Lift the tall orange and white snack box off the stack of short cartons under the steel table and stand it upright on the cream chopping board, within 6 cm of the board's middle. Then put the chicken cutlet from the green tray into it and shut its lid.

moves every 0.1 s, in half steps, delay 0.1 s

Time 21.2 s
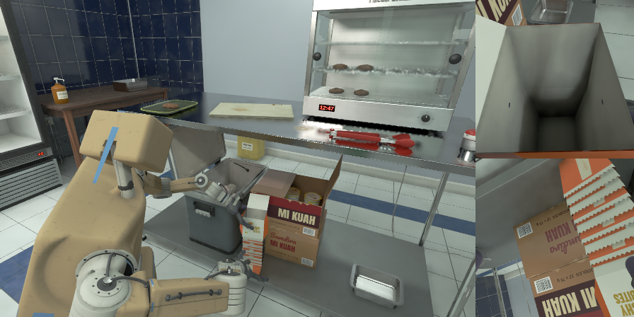C523 R518716466547556568438466571126t500425646i500574647e493642372 L519693513579557479475500403084t500551646i500451647e408658529

Lt500494501i500518499
Lt500487501i500524498
Lt500485500i500520498
Lt500479498i500525496
hold
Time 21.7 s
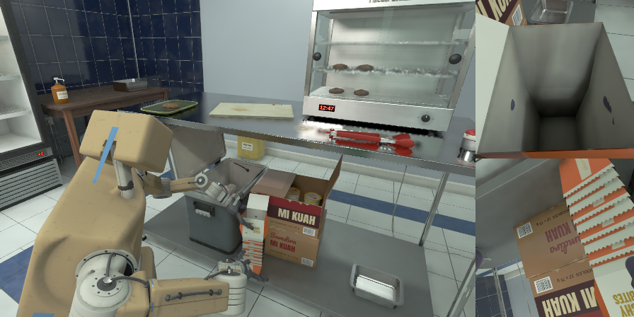C523 R518716466547556568438466571126t500425646i500574647e493642372 L519693513579557479475500403081t500552647i500455647e408658529

Lt500482499
Li500527496
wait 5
R501498504 L500496492504500499500
R505498509 L497494484506500498500
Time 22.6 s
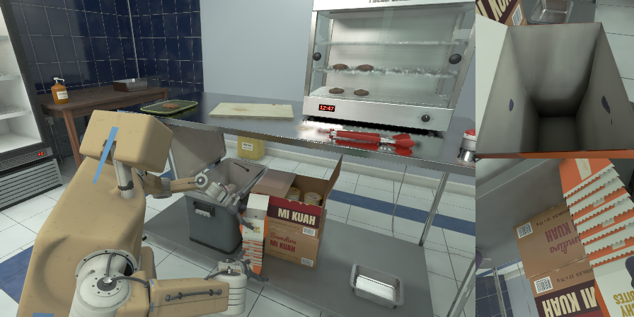C523 R518716467547556568438466571126t500425646i500574647e493642372 L519693513579557480475500403080t500551646i500454646e408658529

R506500513 L493494477508500498500
R507500517503498501500 L491492471510500497500
R508500520e481520512 L489492466513500496500
R511500522e478522515 L491494463513500496500
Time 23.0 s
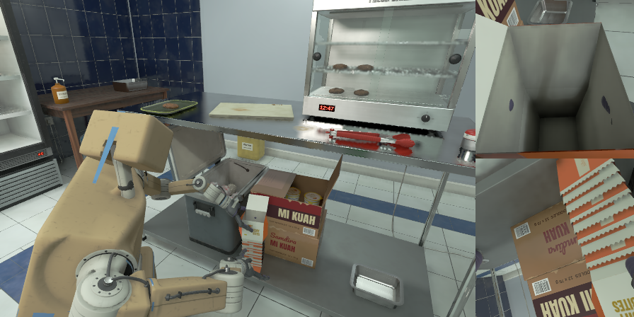C523 R520717470546555569438465570126t500425646i500574647e490644374 L517692507580557484475507403080t500551646i500454646e406660528

R510502520 L490494468511500496500
R508500518502498499500 L492496475510500497500
R507500515 L494496481
R506498513 L496496487504500499500
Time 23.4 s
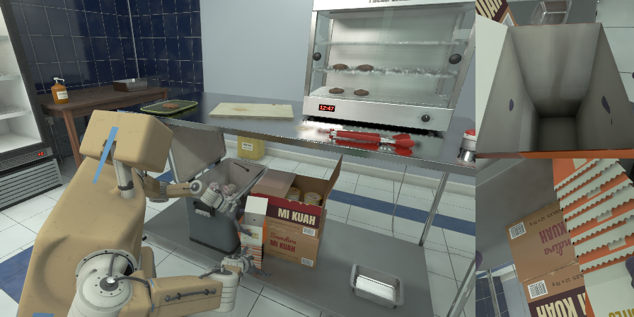C523 R522718475546555570437464569126t500425646i500574647e486647378 L516692502581557487475514404080t500551646i500454646e405662526

R504498511
R502498512e481514512 L499496498
R501496510e483514512
R502496506
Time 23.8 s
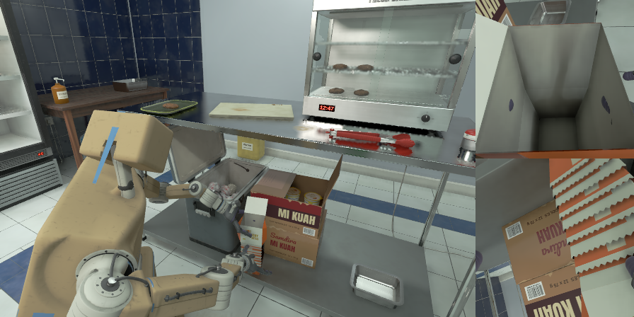C523 R523718477545555570437464569126t500425646i500574647e483649380 L516692501582557488475515404080t500551646i500454646e405663526

hold
hold
hold
R501494502
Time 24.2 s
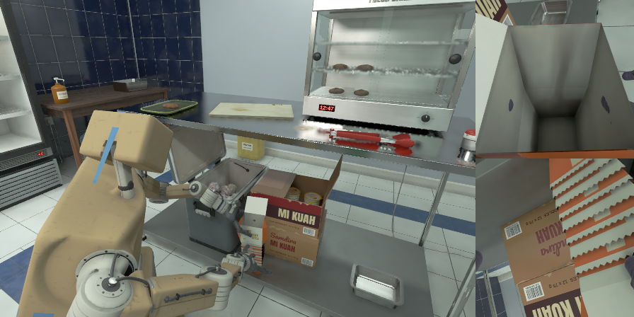C523 R523718478545555570437464569126t500425646i500573647e483649381 L516692502582557488475516404080t500551646i500454646e405663526

hold
R499494503i500502499 L498494494
R499494503 L498492494
L498488494
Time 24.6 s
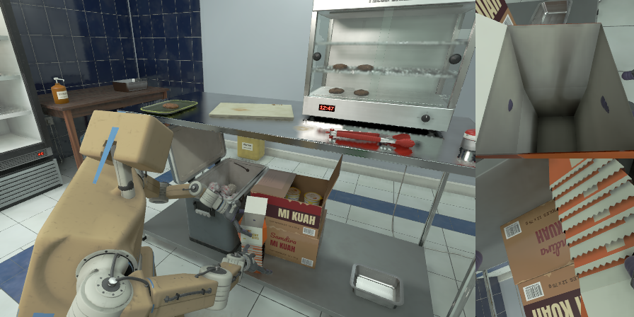C523 R523718478545555570437464569126t500426646i500573647e483649381 L516692502582557489476516404081t500550646i500453646e405663526

R499496503 L498484494
L498480492
Re487510504 L498478492
Ri500501500 L498474492
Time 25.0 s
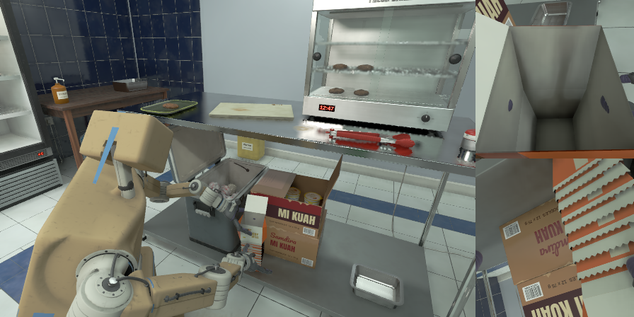C523 R523718479545555571437464568126t500426646i500575646e482649381 L516689501582557488475516404080t500550646i500453646e406662527

L498474494
Ri500499501 L498482494
Ri500499501 L497490499
hold
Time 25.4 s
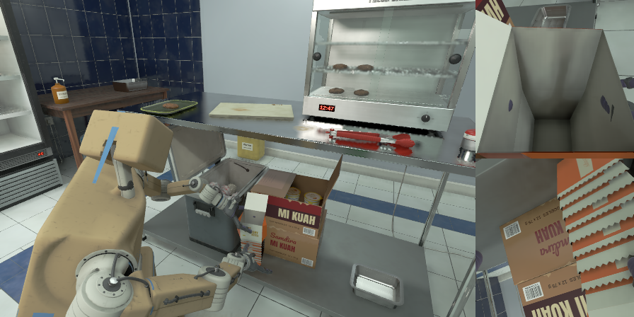C523 R523718479545555570437464569126t500425646i500575646e481650381 L515686500582557488475516404080t500550646i500453646e407661528

Ri500499501
Ri500499500 L499496498
Ri500498500
hold
R499494498
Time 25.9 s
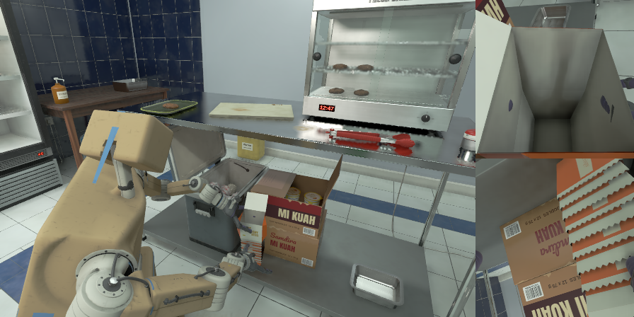C523 R523718479546555570437464569126t500425646i500573647e481650381 L516686500582557488475515404080t500550646i500453646e407661528

hold
Ri500501500
hold
hold
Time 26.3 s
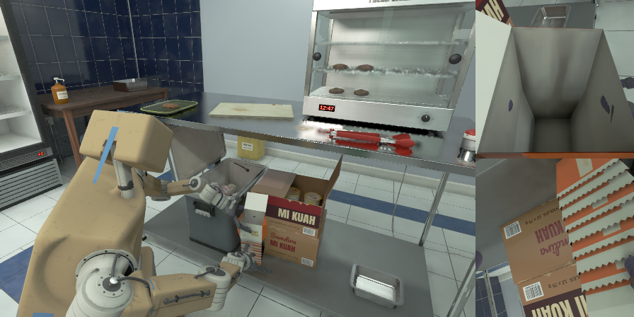C523 R523718479546555570437464569126t500426646i500573647e481650381 L516686500582557488475515404080t500550646i500453646e407661528

Ri500501499
R498496492
R497498482i500502499
R497500476i500501500 L499500498
R495500478 L499504496
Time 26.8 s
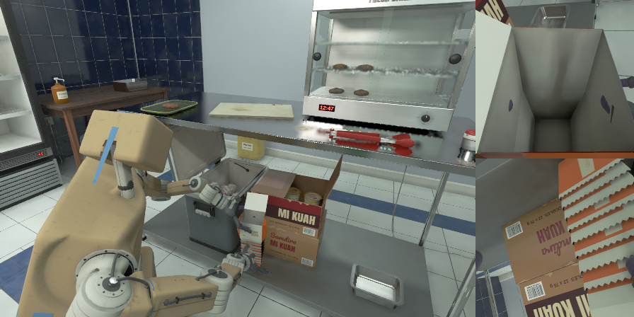C523 R523719476546555570437464569126t500426646i500575646e484650378 L516686500582557488475515404080t500550646i500453646e407661527

R495498485 L496510495
L496516495500498500500
L496516495
L496514495501498502500
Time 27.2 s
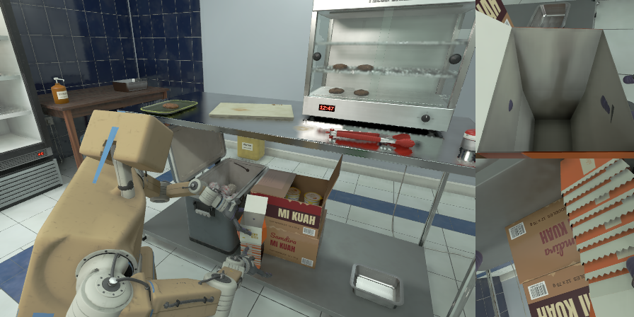C523 R522719474546555570437464569126t500426646i500574647e485650376 L515690499581557488476515404080t500550646i500453646e406663526

L498508494500498500500
L499504496500498500500
L497502499
hold
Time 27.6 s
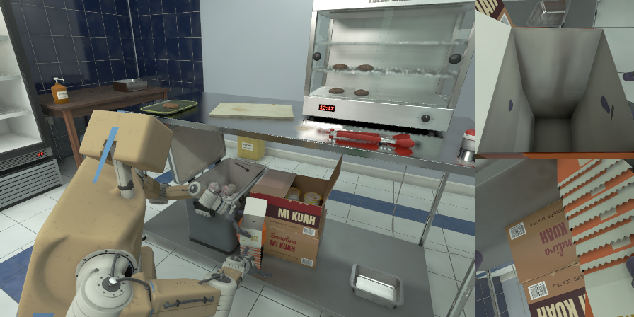C523 R522719474546555570437464569126t500426646i500574647e485650376 L515692499581557489477514404080t500550646i500453646e405664525

hold
hold
Lt500475497i500539492
L499498498t500472496i500544490
Lt500471496i500544489
Li500545489
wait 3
Re489520493
Re484532488
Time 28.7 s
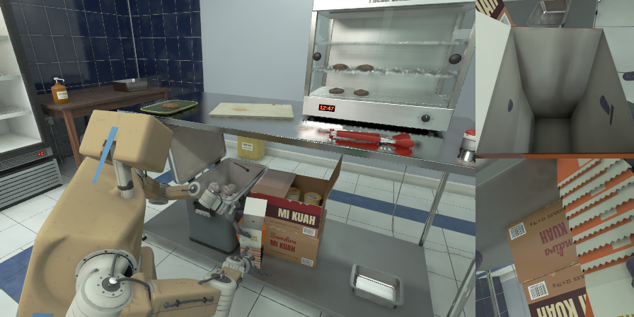C523 R522719474546555570437464569126t500426646i500574647e485651376 L515692499581557489477514404080t500550646i500454646e405664525

Re479536488
Re479532492
Re477532493
R501496502
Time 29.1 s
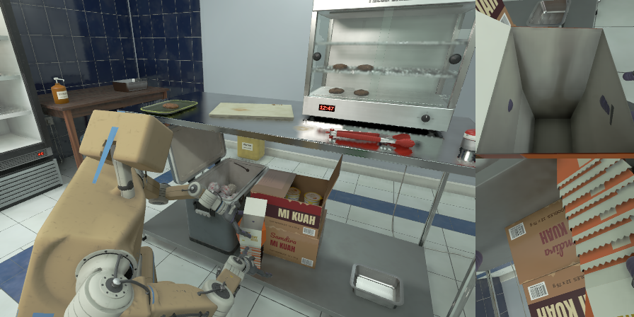C523 R522719474545555570437464569126t500426646i500574647e481658373 L515692499581557489477514404080t500550646i500454646e405664525

R502494508
R502492514
R502494512
R503498510
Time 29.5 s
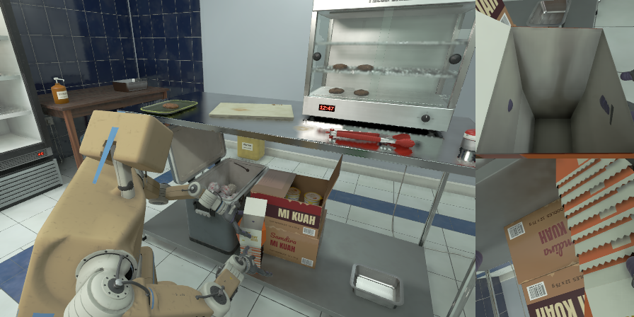C523 R523719476545555570437464569126t500426646i500573647e479658375 L515692499581557489477515404080t500549646i500453646e405664525

R502500508
R500498506
R499496504 L498496494
R499496504i500502499 L498494492500500500500
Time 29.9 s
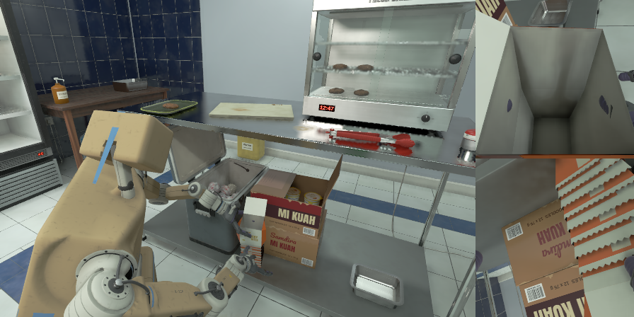C523 R523720477545555570436464568126t500426646i500573647e478658377 L515692500581557490477516404080t500549646i500453646e405664525

L496492489504500499500
L496492489500500500500
Ri500502499 L499492496492502500500
R501494502i500503499 L501492496492502500500
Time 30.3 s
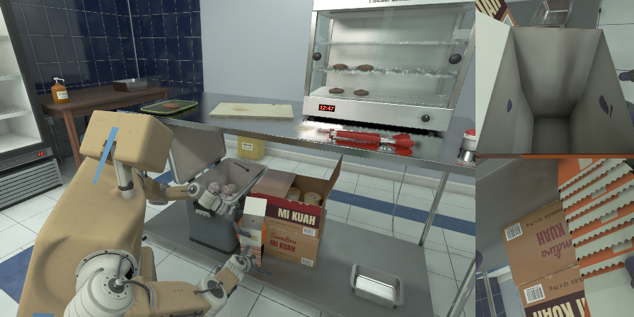C523 R523720478545555571436464568126t500426646i500573647e477658378 L515691499582557491478518404080t500549646i500453646e405664525

L496488489500500500500
L496486489
L498488494494500502500
R499494503 L501486496
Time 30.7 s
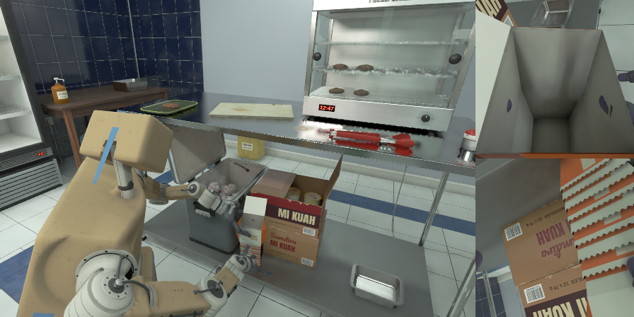C523 R523720478545555571436464568126t500426646i500575646e477657378 L514690499582557492478518404080t500549646i500453646e406664525

L500482492
R498494501i500499501 L499476490
R497496499i500497501 L498470488
Ri500495502 L498472488
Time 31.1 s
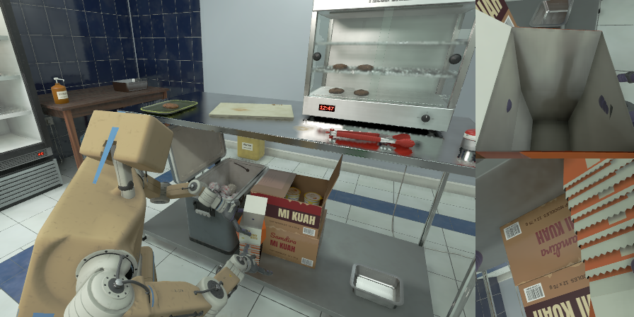C523 R523719478545554571436463568126t500425646i500579645e478658377 L514688499581558491477517404080t500549646i500452646e407662526

Ri500495502
hold
Ri500498501
hold
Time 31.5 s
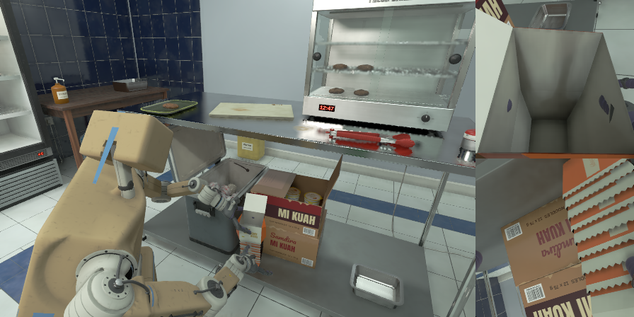C523 R523720478545555570437464569126t500425646i500573647e477657378 L514686498581557490477515404080t500549646i500453646e408662526

hold
L500496500
Ri500501500 L503496510494500500500
L505496522490500501500
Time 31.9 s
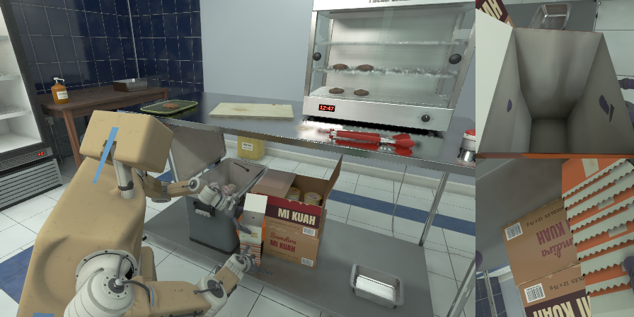C523 R523719478545555570437464569126t500426646i500572647e477657378 L515686498581557489477514404080t500549646i500453646e408662527

Ri500502499 L508502537487500504500
R499496496 L512508546483500505500
L514514550481500506500
L511514549483498505500
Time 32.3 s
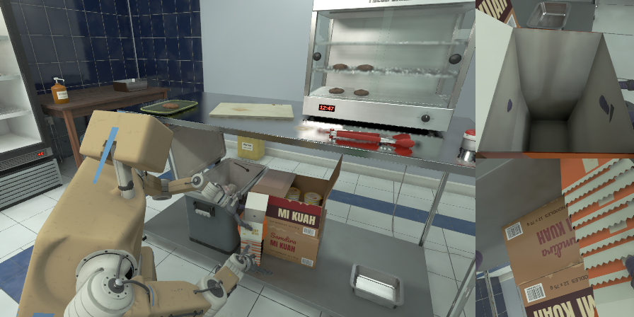C523 R523719478546555570437464569126t500426646i500574647e477657378 L517688507579558482477501403080t500549646i500453646e408659529

L507512536489498504500
L505506523
L502500514511500496500
L500496506522500495500e497498503
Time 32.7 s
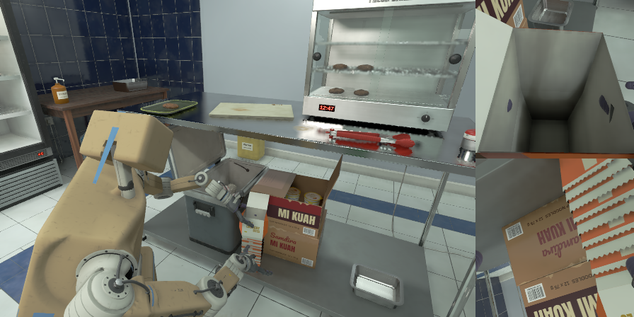C523 R523719478546555570437464569126t500426646i500574647e477657378 L518690513579558481477499403080t500549646i500453646e409658529

L499496496492500502500
L498496492461500510500
L499496496489500504500
L499496503531500492500
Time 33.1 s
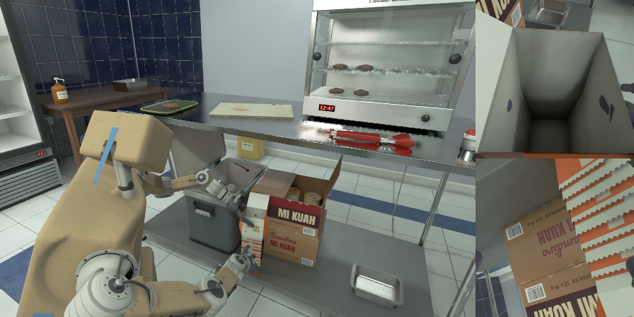C523 R523720478546555570437464569126t500426646i500574647e478657378 L518691513578558476477490403080t500549646i500453646e410657530

L500496500510500497500
L496498495469500510500
L499496496492500502500
L501494502531500492500
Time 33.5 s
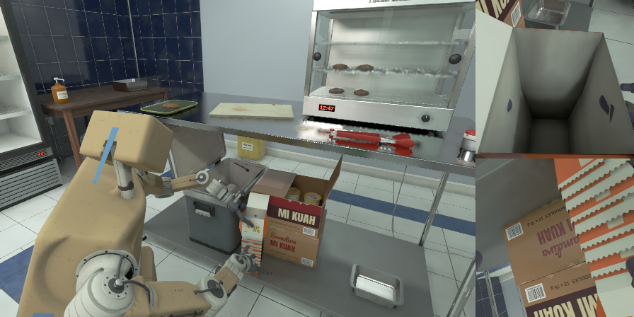C523 R523720478546555570437464569126t500426646i500574647e477657378 L518691513578558476477490403080t500549646i500453646e410658530

L500496500510500497500
L496498495469500508500
L497498497490500503500
L499494504531500492500
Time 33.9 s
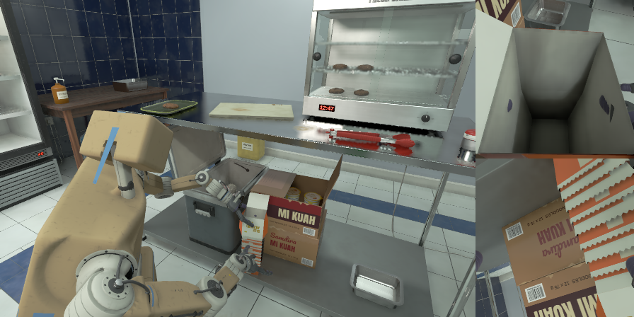C523 R523720478546555570437464569126t500426646i500574647e477657378 L518691513578558476477490403080t500549646i500453646e410658530

L500494500510500497500
L498496494469500508500
L499496496490500503500e507494502
L499494503531500492500e492500500
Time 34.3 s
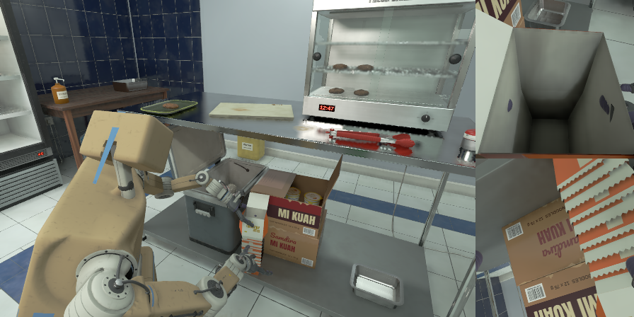C523 R523720478546555570437464569126t500426646i500574647e477657378 L518691513578558476477490403080t500549646i500453646e410658530

L498494501510500499500
L498498494469500510500
L499498498490500503500
L501494502531500490500
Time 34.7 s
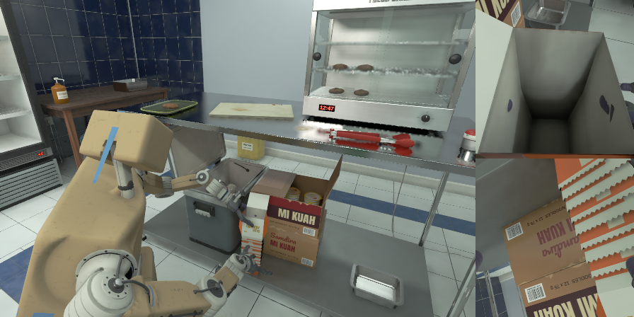C523 R523720478546555570437464569126t500426646i500574647e477657378 L518691513577559476477490403080t500549646i500453646e410657530

L497494499510500497500
L498498492469500508500
L499496498492500502500
L499494504533500492500
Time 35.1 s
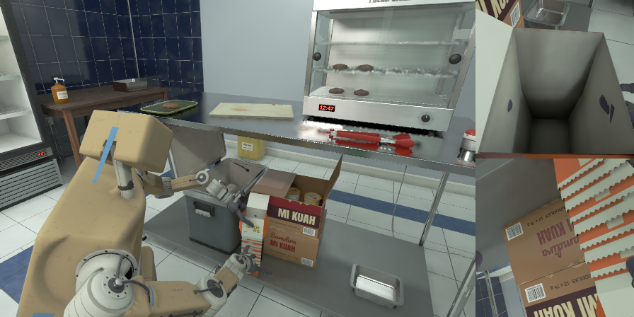C523 R523720478546555570437464569126t500426646i500574647e477657378 L518691513578558476477490403080t500549646i500453646e410658530

L498494501510500497500
L498498494467500508500
L499498496490500503500
L499494503531500492500
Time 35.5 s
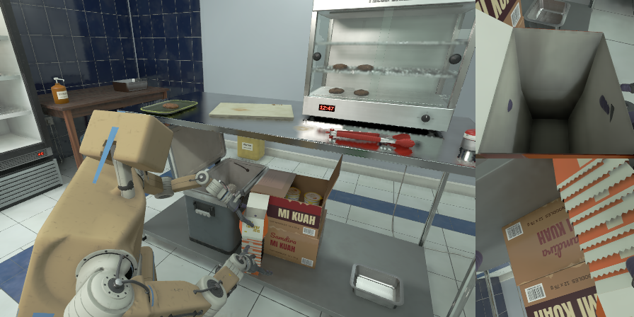C523 R523720478546555570437464569126t500426646i500574647e477657378 L518691513578558476477490403080t500549646i500453646e410658529

L498494501510500499500e499496503
L498498494466500511500
L498496494473500506500
L499492498506500498500
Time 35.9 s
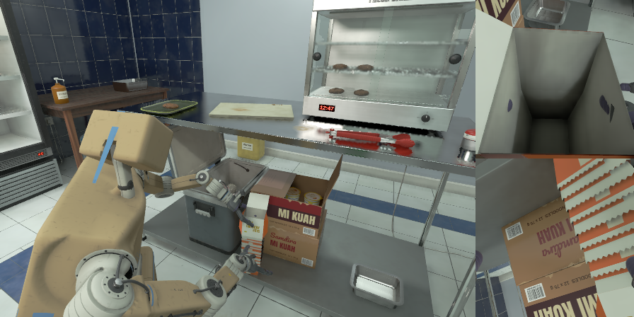C523 R523720478546555570437464569126t500426646i500574647e477657378 L518691512577558473477485404080t500549646i500453646e410657530

L498484501
L500478500
L500474500
L499476498
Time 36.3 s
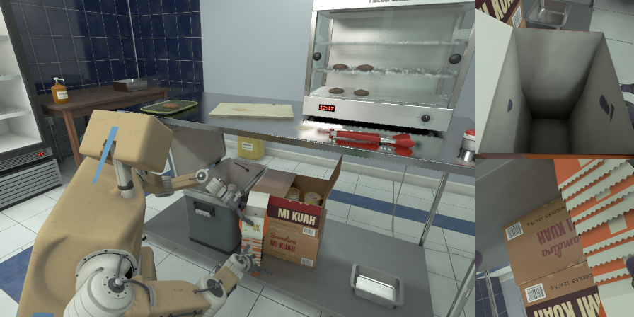C523 R523720478546555570437464569126t500426646i500574647e477657378 L518688513578559477477491403080t500549646i500453646e410656530

L497482499
hold
hold
hold
L502504506508500498500
